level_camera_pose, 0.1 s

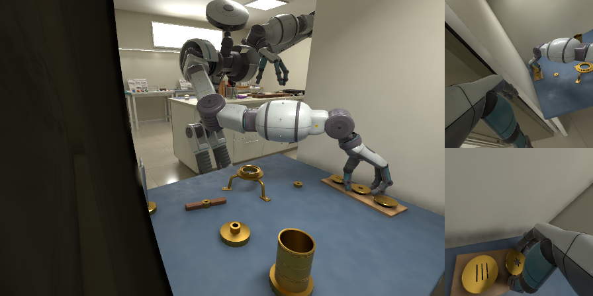R 480 368 656, -1 100 0, 97 1 -24, 56, tips 22 18 153, 34 96 155, 9 94 154. L 241 38 1155, 0 100 0, -72 0 69, 119, tips 21 13 152, 30 -130 154, 6 -130 154. Base. Camera 398, 0 33 95, 100 -1 0
R620592414499600500597501476056t500500500i500500500m500500500 L560509539500600500428500569119t500500500i500500500m500500500 B500500500

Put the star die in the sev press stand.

R620592414499600500597501476055t500502500i500499500m501500500
